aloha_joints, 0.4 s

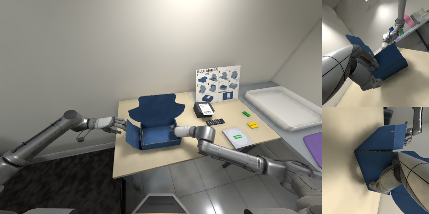R joints 21 49 -60 118 21 -25 -37, 550 -100 30, 74 16 -65, -18 98 3, 5, tips 16 36 134, 25 58 135, 7 58 135, -11 58 131. L joints 11 60 -20 107 129 -54 -76, 496 239 98, 9 -60 -80, -13 79 -60, 34, tips 14 -26 134, 25 -76 135, 7 -76 135, -11 -76 131. Torso joints 765. Base. Head 0 45. Camera 135 1 666, 71 0 -71, 0 -100 0
[0.201, 1.048, -0.357, 1.874, 2.253, -0.951, -1.321, 0.33, 0.014, -0.026, 0.134, 0.025, -0.076, 0.135, 0.007, -0.076, 0.135, -0.011, -0.076, 0.131, 0.375, 0.863, -1.052, 2.066, 0.372, -0.435, -0.654, 0.05, 0.016, 0.036, 0.134, 0.025, 0.058, 0.135, 0.007, 0.058, 0.135, -0.011, 0.058, 0.131, 0.765, 0.000, 0.000, 0.000, 0.000, 0.785]

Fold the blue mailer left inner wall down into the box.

[0.259, 1.075, -0.419, 1.972, 2.159, -0.861, -1.186, 0.51, 0.013, -0.016, 0.134, 0.025, -0.086, 0.135, 0.007, -0.089, 0.135, -0.011, -0.086, 0.131, 0.367, 0.859, -1.047, 2.063, 0.361, -0.428, -0.658, 0.00, 0.012, 0.049, 0.130, 0.024, 0.055, 0.134, 0.007, 0.056, 0.135, -0.011, 0.054, 0.129, 0.765, 0.000, 0.000, 0.000, 0.000, 0.784]
